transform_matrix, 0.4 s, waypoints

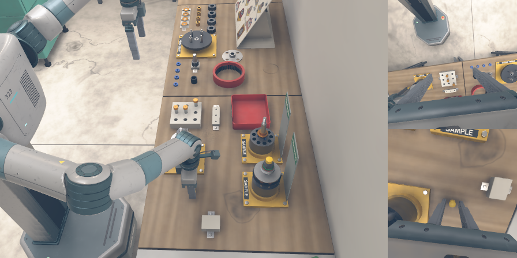R 675 -155 14, 0 0 -100, 0 -100 0, 40. L 476 263 338, 0 0 -100, 0 100 0, 128. Base. Camera 783 -798 1094, -8 65 -76, 100 5 -6
right matrix: 1.000 -0.002 -0.001 0.675 -0.002 -1.000 0.000 -0.155 -0.001 0.000 -1.000 0.014; gripper: 0.040
left matrix: -1.000 -0.001 -0.002 0.476 -0.001 1.000 0.001 0.263 0.002 0.001 -1.000 0.338; gripper: 0.128
base: 0.000 0.000 0.000

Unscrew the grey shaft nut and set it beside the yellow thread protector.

right matrix: 0.912 -0.411 0.000 0.675 -0.411 -0.912 -0.001 -0.153 0.000 0.000 -1.000 0.078; gripper: 0.046
left matrix: -1.000 -0.001 -0.001 0.475 -0.001 1.000 0.001 0.264 0.001 0.001 -1.000 0.338
